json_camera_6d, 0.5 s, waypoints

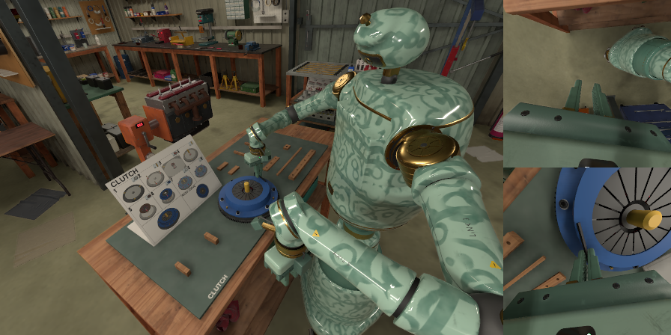R 32 31 1070, 5 82 57, -84 35 -42, 5. L 89 258 554, 7 80 59, 78 -41 47, 21. Base. Camera 750, -7 -80 -59
{"right": {"position": [0.032, 0.031, 1.070], "rotation": [0.540, 0.461, -0.704, -0.840, 0.347, -0.417], "gripper": 0.005}, "left": {"position": [0.089, 0.258, 0.554], "rotation": [-0.619, -0.433, 0.655, 0.782, -0.412, 0.468], "gripper": 0.021}, "base": [0.000, 0.000, 0.000]}

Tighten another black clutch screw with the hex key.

{"right": {"position": [0.040, 0.015, 1.048], "rotation": [0.591, 0.439, -0.677, -0.805, 0.374, -0.460], "gripper": 0.000}, "left": {"position": [0.089, 0.258, 0.554], "rotation": [-0.619, -0.433, 0.655, 0.782, -0.411, 0.468], "gripper": 0.021}, "base": [0.000, 0.000, 0.000]}
